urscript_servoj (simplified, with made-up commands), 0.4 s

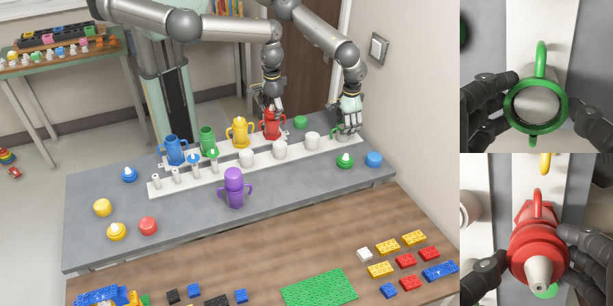R joints 88 -11 -107 68 -73 5 3, 498 126 130, 0 1 -100, -98 22 1, 52, tips 0 -33 145, 23 27 146, 0 36 147, -23 29 146. L joints 79 10 -126 17 -66 31 86, 693 313 72, -1 0 -100, -93 36 1, 53, tips 0 36 144, 23 -25 146, 0 -35 147, -23 -28 146. Torso joints 824. Base. Camera 1294 -616 933, -61 41 -68, 61 79 -7
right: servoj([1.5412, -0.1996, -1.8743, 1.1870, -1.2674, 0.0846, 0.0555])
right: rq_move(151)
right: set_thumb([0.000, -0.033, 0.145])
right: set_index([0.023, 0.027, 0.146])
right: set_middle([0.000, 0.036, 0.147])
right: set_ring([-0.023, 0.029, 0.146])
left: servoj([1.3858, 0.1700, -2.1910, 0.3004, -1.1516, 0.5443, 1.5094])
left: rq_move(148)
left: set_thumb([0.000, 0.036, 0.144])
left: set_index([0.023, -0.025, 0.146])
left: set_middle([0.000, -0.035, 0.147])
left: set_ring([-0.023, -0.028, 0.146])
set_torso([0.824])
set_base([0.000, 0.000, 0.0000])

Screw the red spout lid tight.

right: servoj([1.5307, -0.2017, -1.8694, 1.1942, -1.2670, 0.0564, 0.9794])
right: rq_move(182)
right: set_thumb([0.000, -0.015, 0.140])
right: set_index([0.023, 0.023, 0.145])
right: set_middle([0.000, 0.019, 0.144])
right: set_ring([-0.023, 0.023, 0.145])
left: servoj([1.3821, 0.1667, -2.2095, 0.2973, -1.1398, 0.5603, 1.5197])
left: rq_move(177)
left: set_thumb([0.000, -0.010, 0.124])
left: set_index([0.023, -0.003, 0.138])
left: set_middle([0.000, 0.000, 0.136])
left: set_ring([-0.023, 0.001, 0.134])
set_torso([0.826])
set_base([0.000, 0.000, 0.0006])
